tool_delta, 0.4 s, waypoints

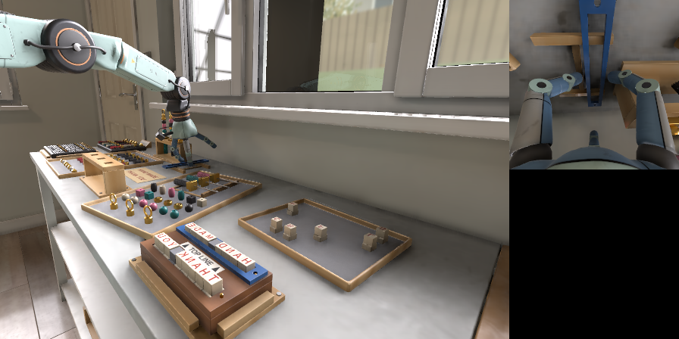R -231 214 955, 11 98 19, -26 -15 95, 99, tips 0 -29 146, 28 16 147, -97 56 127. Base. Camera 1003, 1 25 97, 100 -2 0

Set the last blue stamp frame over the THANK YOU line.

R501499504500500500499t500500500i500499500m500500499 B500500500
